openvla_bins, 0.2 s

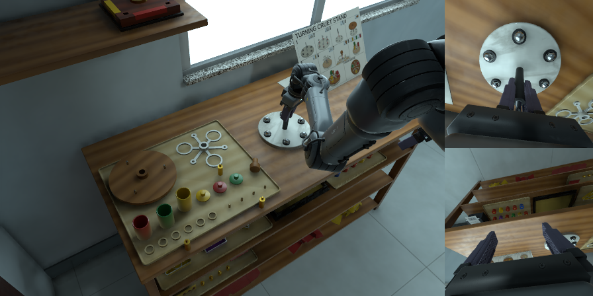R 631 -29 1093, -23 36 91, -84 39 -37, 94. L 246 -124 1264, -13 58 80, -70 52 -49, 19. Base. Camera 923, 0 -68 -73

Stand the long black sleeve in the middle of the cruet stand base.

128 128 128 128 128 128 255 128 128 128 128 128 128 92 128 128 128
